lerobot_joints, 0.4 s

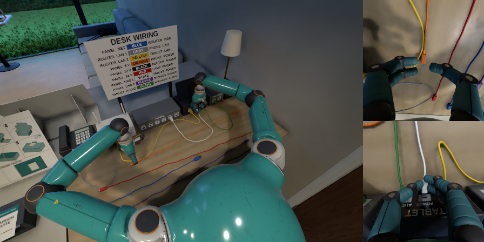R joints 104 68 -60 82 90 -97 -47, 598 -281 41, -1 -1 -100, 8 100 -1, 2, tips 0 -8 144, 12 8 146, -12 13 147. L joints 105 75 -62 117 97 -94 70, 465 196 51, 0 -1 -100, -100 -3 0, 20, tips 0 19 129, 12 -18 130, -12 -18 131. Torso joints 337. Base. Camera -26 190 754, 61 -33 -72, -50 -87 -1
{"right_j1.pos": 103.8, "right_j2.pos": 68.0, "right_j3.pos": -60.2, "right_j4.pos": 82.1, "right_j5.pos": 89.6, "right_j6.pos": -97.3, "right_j7.pos": -47.5, "right_grip.pos": 2, "right_thumb_x.pos": 0.0, "right_thumb_y.pos": -8.5, "right_thumb_z.pos": 143.7, "right_index_x.pos": 11.5, "right_index_y.pos": 8.4, "right_index_z.pos": 145.5, "right_middle_x.pos": -11.5, "right_middle_y.pos": 13.3, "right_middle_z.pos": 146.7, "left_j1.pos": 105.3, "left_j2.pos": 74.7, "left_j3.pos": -61.5, "left_j4.pos": 117.5, "left_j5.pos": 96.8, "left_j6.pos": -93.8, "left_j7.pos": 69.8, "left_grip.pos": 16, "left_thumb_x.pos": 0.0, "left_thumb_y.pos": 19.4, "left_thumb_z.pos": 129.5, "left_index_x.pos": 11.5, "left_index_y.pos": -18.0, "left_index_z.pos": 130.5, "left_middle_x.pos": -11.5, "left_middle_y.pos": -17.9, "left_middle_z.pos": 130.6, "t1.pos": 337.1, "forward.pos": 0.0, "left.pos": 0.0, "turn_left.pos": 0.0}

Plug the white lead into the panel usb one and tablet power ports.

{"right_j1.pos": 103.6, "right_j2.pos": 68.5, "right_j3.pos": -60.1, "right_j4.pos": 83.2, "right_j5.pos": 89.8, "right_j6.pos": -97.3, "right_j7.pos": -46.9, "right_grip.pos": 0, "right_thumb_x.pos": 0.0, "right_thumb_y.pos": 15.9, "right_thumb_z.pos": 129.3, "right_index_x.pos": 11.5, "right_index_y.pos": -9.8, "right_index_z.pos": 136.2, "right_middle_x.pos": -11.5, "right_middle_y.pos": -13.0, "right_middle_z.pos": 133.0, "left_j1.pos": 105.3, "left_j2.pos": 74.7, "left_j3.pos": -61.5, "left_j4.pos": 117.5, "left_j5.pos": 96.8, "left_j6.pos": -93.8, "left_j7.pos": 69.8, "left_grip.pos": 16, "left_thumb_x.pos": 0.0, "left_thumb_y.pos": 18.7, "left_thumb_z.pos": 130.1, "left_index_x.pos": 11.5, "left_index_y.pos": -18.0, "left_index_z.pos": 130.7, "left_middle_x.pos": -11.5, "left_middle_y.pos": -18.2, "left_middle_z.pos": 130.8, "t1.pos": 337.1, "forward.pos": -0.1, "left.pos": 0.0, "turn_left.pos": 0.0}
